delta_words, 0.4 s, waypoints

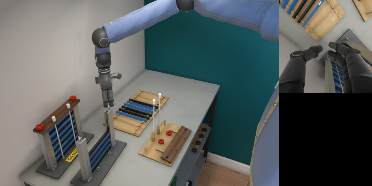R -185 713 1091, 0 100 1, 24 1 -97, 16, tips 0 -20 177, 15 19 178, -15 19 178. Base. Camera 907, -1 52 86, 100 2 0

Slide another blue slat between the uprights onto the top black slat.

R right 60 down 70 away 70 tipaway 1 cw 27 close 1t500500500i500499500m500499500 B500500500
